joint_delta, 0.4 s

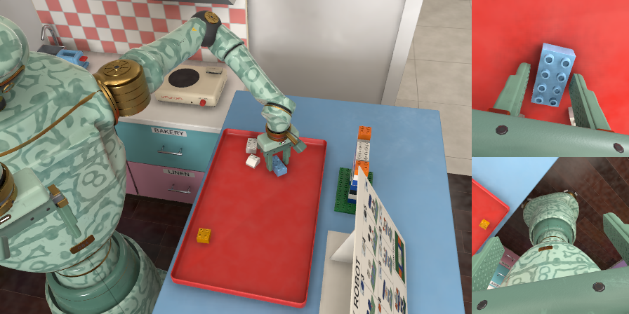R joints 143 23 -93 93 -94 126 -152, 404 -78 473, 0 0 -100, 0 -100 0, 110. L joints 102 111 -124 108 -121 71 -35, 237 569 27, -1 0 -100, -27 -96 0, 44. Torso joints 285. Base. Camera 828 -48 964, -54 42 -73, 66 75 -6

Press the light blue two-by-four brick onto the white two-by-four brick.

L501498494498501492503460 B500500500
